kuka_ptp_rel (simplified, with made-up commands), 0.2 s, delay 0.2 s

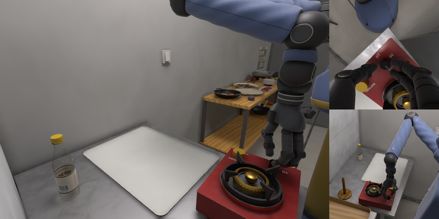R joints 103 35 -115 139 -71 -6 132, 480 -135 123, -1 0 -100, 51 86 -1, 33, tips 0 -29 176, 15 27 177, -15 26 177. Torso joints 619. Base. Camera 1019 71 446, -50 -80 -33, -85 53 -1

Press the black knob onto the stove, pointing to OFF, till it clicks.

PTP_REL {A1 2.39, A2 0.58, A3 1.19, A4 -0.85, A5 -0.50, A6 3.51, A7 -1.09}
GRIP(37.7)
SET_torso({t1 -1.0})
